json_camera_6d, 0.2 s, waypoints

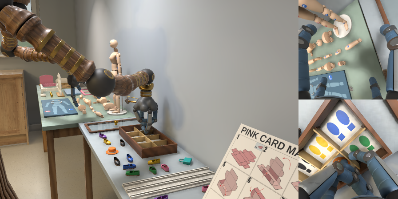R -22 159 1473, -3 98 20, 92 -5 38, 0, tips 0 35 114, 15 0 179, 0 -8 139, -15 0 179. L -386 -46 1762, 38 66 64, 70 24 -67, 195, tips 0 110 179, 110 0 179, 0 -110 179, -110 0 179. Base. Camera 500, 0 -98 -21
{"right": {"position": [-0.022, 0.159, 1.473], "rotation": [-0.386, -0.194, 0.902, 0.922, -0.052, 0.383], "gripper": 0.000, "thumb": [0.000, 0.035, 0.114], "index": [0.015, 0.000, 0.179], "middle": [0.000, -0.008, 0.139], "ring": [-0.015, 0.000, 0.179]}, "left": {"position": [-0.386, -0.046, 1.762], "rotation": [0.600, -0.708, 0.372, 0.702, 0.244, -0.669], "gripper": 0.195, "thumb": [0.000, 0.110, 0.179], "index": [0.110, 0.000, 0.179], "middle": [0.000, -0.110, 0.179], "ring": [-0.110, 0.000, 0.179]}, "base": [0.000, 0.000, 0.000]}

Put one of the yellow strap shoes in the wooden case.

{"right": {"position": [-0.020, 0.144, 1.460], "rotation": [-0.378, -0.196, 0.905, 0.926, -0.067, 0.372], "gripper": 0.000, "thumb": [0.000, 0.035, 0.121], "index": [0.015, 0.000, 0.179], "middle": [0.000, -0.015, 0.128], "ring": [-0.016, 0.000, 0.179]}, "left": {"position": [-0.386, -0.046, 1.762], "rotation": [0.600, -0.708, 0.371, 0.703, 0.245, -0.668], "gripper": 0.195, "thumb": [0.000, 0.110, 0.179], "index": [0.110, 0.000, 0.179], "middle": [0.000, -0.110, 0.179], "ring": [-0.110, 0.000, 0.179]}, "base": [0.000, 0.000, 0.000]}
